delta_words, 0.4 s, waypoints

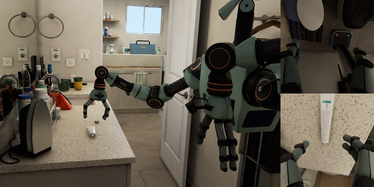R -218 449 1395, -11 99 -7, 93 13 34, 84, tips 0 -55 146, 12 46 146, -12 46 146. L 194 287 645, 0 100 0, -23 0 97, 126, tips 0 75 145, 12 -74 147, -12 -74 147. Camera 551, 1 22 98, 100 -4 0

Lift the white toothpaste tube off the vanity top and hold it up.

R left 16 down 50 near 17 tipaway 4 cw 7 tipright 6 close 24t500514500i500489500m500489500 L right 0
